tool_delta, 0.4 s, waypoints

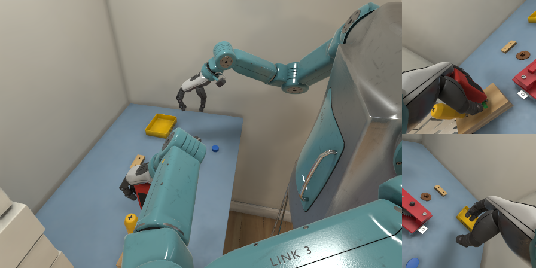R -32 483 743, 0 100 -1, -98 0 17, 50, tips 15 14 125, 24 79 126, 6 79 126. L -131 501 363, 0 100 0, 97 0 -24, 60, tips 15 -9 125, 24 -84 126, 6 -84 125. Base. Camera 657, 0 63 77, 100 0 0

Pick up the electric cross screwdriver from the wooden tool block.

R515491488497520501520t500490500i500510500m500510500 L500500500500500500485t500501500i500518500m500518500 B500500500
